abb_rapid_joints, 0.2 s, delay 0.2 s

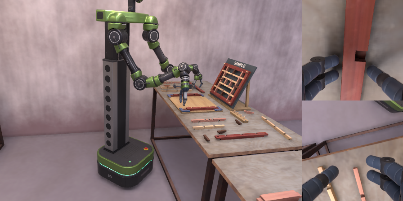R joints -17 25 95 -38 -102 -124, 611 -130 149, 0 0 -100, -60 80 0, 39, tips 0 -29 145, 12 27 147, -12 27 147. L joints 64 29 66 14 -56 158, 381 772 7, 0 0 -100, 70 71 0, 39, tips 0 29 146, 12 -27 147, -12 -27 146. Torso joints 625. Base. Camera 1172 -1479 677, -49 80 -34, 84 54 5
T_ROB_R: MoveAbsJ [-16.5,25.2,95.4,-37.7,-101.5,-124.4], vmax, fine, tool0;
T_ROB_R: g_MoveTo 38.7;
T_ROB_R: Set_thumb [0.0,-28.6,145.4];
T_ROB_R: Set_index [11.5,27.2,146.7];
T_ROB_R: Set_middle [-11.5,27.2,146.7];
T_ROB_L: MoveAbsJ [63.5,28.6,65.8,14.0,-56.3,158.1], vmax, fine, tool0;
T_ROB_L: g_MoveTo 38.7;
T_ROB_L: Set_thumb [0.0,28.9,145.8];
T_ROB_L: Set_index [11.5,-27.2,146.6];
T_ROB_L: Set_middle [-11.5,-26.6,146.1];
Set_torso [625.1];
Set_base [0.0,0.0,0.0];

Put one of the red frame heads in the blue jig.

T_ROB_R: g_MoveTo 39.0;
T_ROB_R: Set_thumb [0.0,-28.9,145.4];
T_ROB_R: Set_index [11.5,27.0,146.6];
T_ROB_R: Set_middle [-11.5,27.0,146.6];
T_ROB_L: MoveAbsJ [63.5,28.5,65.7,14.1,-56.0,158.0], vmax, fine, tool0;
T_ROB_L: g_MoveTo 28.4;
T_ROB_L: Set_thumb [0.0,22.9,145.8];
T_ROB_L: Set_index [11.5,-22.2,146.6];
T_ROB_L: Set_middle [-11.5,-22.6,147.1];
Set_base [0.1,0.0,0.0];
